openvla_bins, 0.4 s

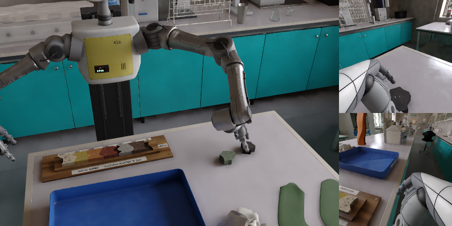R -590 136 1278, 47 62 63, 27 58 -77, 56, tips 11 2 134, 16 100 136, 7 47 80, -11 44 71. L 331 124 1444, 48 79 39, -16 52 -84, 48, tips 11 -6 134, 16 -94 136, 7 -47 80, -11 -43 71. Base. Camera 1799, 0 -83 -56

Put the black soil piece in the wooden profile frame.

128 128 128 128 128 128 137 128 128 128 128 128 128 128 128 128 128 128 128 130 138 134 128 128 128 93 129 124 128 128 133 128 128 128 128 128 128 128 128 128 128
